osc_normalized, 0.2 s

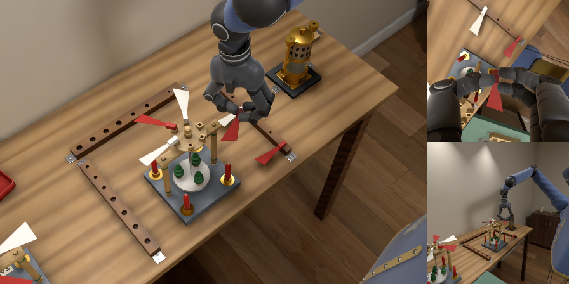R 578 -45 1065, -11 -3 -99, -93 -36 11, 3, tips 0 -16 159, 15 10 160, -15 10 161. Base. Camera 192 506 1972, 35 -42 -84, -76 -64 0

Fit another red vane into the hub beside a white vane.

[0.036, 0.231, 0.172, 0.019, 0.017, 0.210, 1.00, 0.000, 0.000, 0.000, 0.000, 0.006, 0.003, 0.000, 0.000, 0.000, 0.000, 0.000, 0.000]
